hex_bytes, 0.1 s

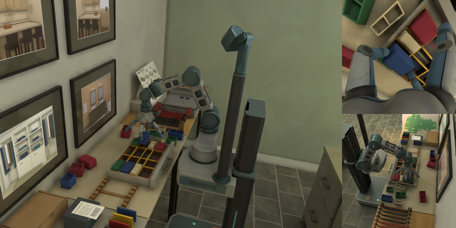R -105 849 1553, -1 100 0, -26 0 -97, 73, tips 0 -46 157, 115 0 145, 0 46 158, -115 0 145. Base. Camera 1749, 3 41 91, 100 -7 0

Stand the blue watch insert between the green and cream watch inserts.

8077F382A800800800A34800800800800800800800800800800800800800800800
